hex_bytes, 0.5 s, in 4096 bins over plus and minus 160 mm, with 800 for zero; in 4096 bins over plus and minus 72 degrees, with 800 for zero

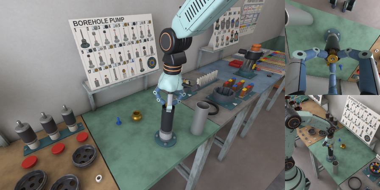R 94 343 439, -1 100 0, -93 -1 -36, 29, tips 0 -22 132, 19 11 133, -20 11 133. Base. Camera 1336, -2 55 84, 100 3 0

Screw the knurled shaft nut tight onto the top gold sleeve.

7FC8017FE80880F1C0CC6800800800800800800800800800800800800
